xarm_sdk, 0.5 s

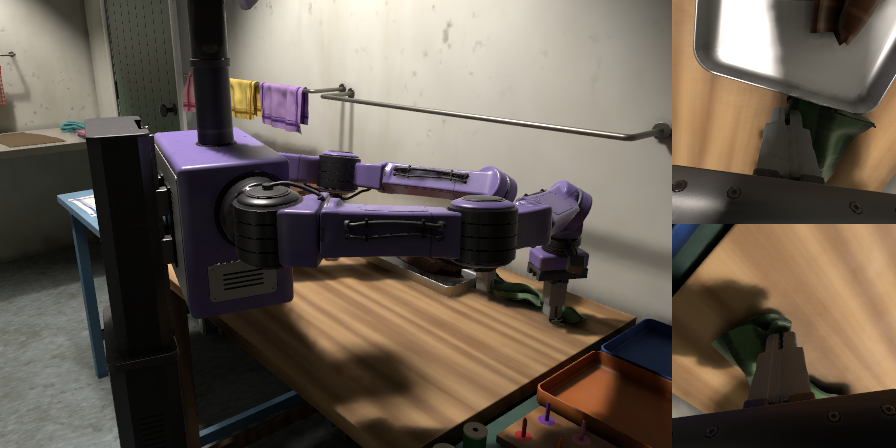R 625 -226 23, 0 0 -100, -97 26 0, 3. L 580 -75 22, 0 1 -100, 93 37 0, 2. Base. Camera -137 -993 536, 36 88 -32, 92 -38 -1
right.set_servo_cartesian([625.4, -225.9, 23.0, -179.9, -0.1, -105.2])
right.set_gripper_position(24)
left.set_servo_cartesian([580.4, -75.4, 21.7, 179.9, -0.3, 111.6])
left.set_gripper_position(22)
base.move(0.0, 0.0, 0.0)

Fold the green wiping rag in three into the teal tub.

right.set_servo_cartesian([622.2, -236.9, 52.9, -179.8, -0.1, -92.6])
right.set_gripper_position(37)
left.set_servo_cartesian([576.7, -77.4, 51.0, 179.8, -0.2, 109.0])
left.set_gripper_position(37)
base.move(0.1, 0.0, 0.0)
